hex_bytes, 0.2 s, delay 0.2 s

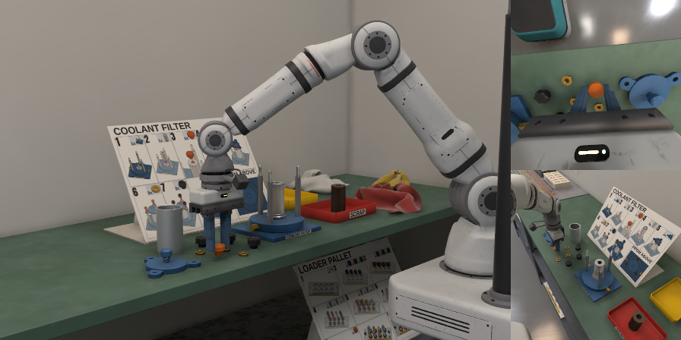R -83 366 1316, 0 100 -1, -74 0 -68, 29. Camera 401, 0 16 99, 100 1 0

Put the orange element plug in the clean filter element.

7FA7F1583800800800CB6
